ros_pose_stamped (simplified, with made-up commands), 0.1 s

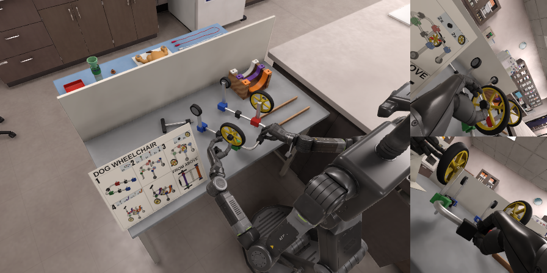R 447 -2 72, 60 20 -77, 73 24 63, 0, tips 17 42 123, 25 51 126, 6 43 121, -10 41 57, -21 41 52. L 452 259 201, 27 -96 0, -96 -27 9, 37, tips 15 -21 124, 24 -73 126, 6 -72 126, -10 -40 66, -21 -39 59. Base. Camera -42 749 1179, 47 -36 -81, -57 -82 3
right_pose: {position: {x: 0.4467, y: -0.0021, z: 0.0717}, orientation: {x: 0.550, y: 0.764, z: 0.274, w: 0.195}}
right_gripper: {position: 0.0000}
right_thumb: {thumb_x: 0.0166, thumb_y: 0.0420, thumb_z: 0.1227}
right_index: {index_x: 0.0250, index_y: 0.0507, index_z: 0.1256}
right_middle: {middle_x: 0.0057, middle_y: 0.0430, middle_z: 0.1208}
right_ring: {ring_x: -0.0095, ring_y: 0.0411, ring_z: 0.0569}
right_little: {little_x: -0.0215, little_y: 0.0407, little_z: 0.0519}
left_pose: {position: {x: 0.4517, y: 0.2586, z: 0.2014}, orientation: {x: 0.583, y: -0.401, z: 0.544, w: 0.450}}
left_gripper: {position: 0.0368}
left_thumb: {thumb_x: 0.0153, thumb_y: -0.0207, thumb_z: 0.1245}
left_index: {index_x: 0.0243, index_y: -0.0726, index_z: 0.1258}
left_middle: {middle_x: 0.0062, middle_y: -0.0723, middle_z: 0.1259}
left_ring: {ring_x: -0.0098, ring_y: -0.0399, ring_z: 0.0660}
left_little: {little_x: -0.0215, little_y: -0.0388, little_z: 0.0591}
base: {forward: 0.0000, left: 0.0000, turn_left: 0.000}

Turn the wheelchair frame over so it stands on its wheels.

right_pose: {position: {x: 0.4382, y: -0.0049, z: 0.1079}, orientation: {x: 0.545, y: 0.772, z: 0.268, w: 0.190}}
right_gripper: {position: 0.0005}
right_thumb: {thumb_x: 0.0194, thumb_y: 0.0710, thumb_z: 0.1069}
right_index: {index_x: 0.0184, index_y: 0.0333, index_z: 0.1171}
right_middle: {middle_x: 0.0043, middle_y: 0.0358, middle_z: 0.1156}
right_ring: {ring_x: -0.0106, ring_y: 0.0419, ring_z: 0.0562}
right_little: {little_x: -0.0211, little_y: 0.0408, little_z: 0.0519}
left_pose: {position: {x: 0.4515, y: 0.2586, z: 0.2015}, orientation: {x: 0.583, y: -0.401, z: 0.545, w: 0.450}}
left_gripper: {position: 0.0369}
left_thumb: {thumb_x: 0.0156, thumb_y: -0.0201, thumb_z: 0.1245}
left_index: {index_x: 0.0242, index_y: -0.0722, index_z: 0.1258}
left_middle: {middle_x: 0.0061, middle_y: -0.0720, middle_z: 0.1259}
left_ring: {ring_x: -0.0099, ring_y: -0.0401, ring_z: 0.0654}
left_little: {little_x: -0.0212, little_y: -0.0388, little_z: 0.0591}
base: {forward: 0.0000, left: 0.0002, turn_left: 0.000}
